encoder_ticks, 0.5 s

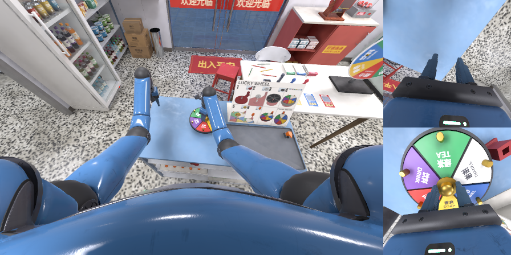R joints -11 30 73 0 -103 138, 601 -113 79, 0 0 -100, 80 -60 0, 41. L joints 1 40 71 0 -111 12, 653 224 164, 0 0 -100, -23 97 0, 44. Torso joints 750. Base. Camera 97 -2 809, 50 -2 -87, -3 -100 0
1920,2390,2875,2047,877,3618,41,2058,2504,2851,2049,789,2189,44,750,0,0,2048

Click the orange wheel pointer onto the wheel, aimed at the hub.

1956,2369,2953,2046,825,3512,41,2057,2504,2852,2049,789,2190,44,750,0,0,2048
